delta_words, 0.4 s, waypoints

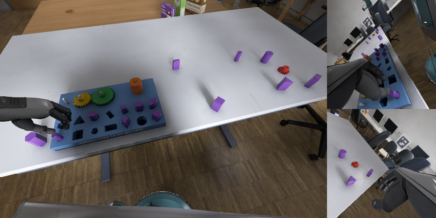R 482 263 282, 0 100 0, 89 0 46, 35, tips 15 22 124, 21 72 126, 4 72 125. L -296 351 171, 1 100 1, -87 1 -50, 20, tips 15 -29 124, 21 -64 126, 4 -64 125. Camera 427, 0 83 55, 100 0 0

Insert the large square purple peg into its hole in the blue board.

R down 1 close 1t500500500i500500500 L right 120 up 23 away 92 ccw 3 open 17t500508500i500492500m501492500
